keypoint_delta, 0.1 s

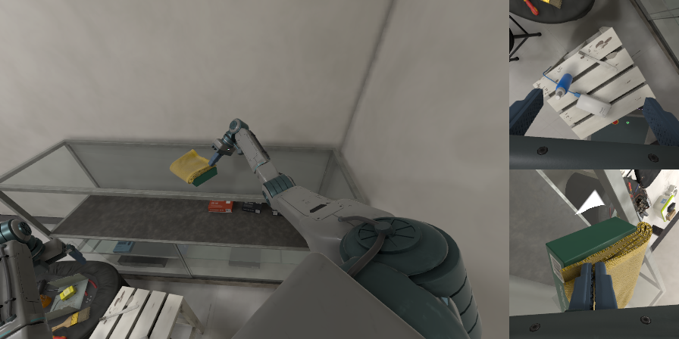R -201 515 693, -64 73 -26, -44 -61 -66, 2. L -624 627 252, 0 100 0, 75 0 67, 110. Camera 1617, 0 62 78, 100 0 0

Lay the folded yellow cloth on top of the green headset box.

R504498505498497497501502503 L500500500500500500500500500
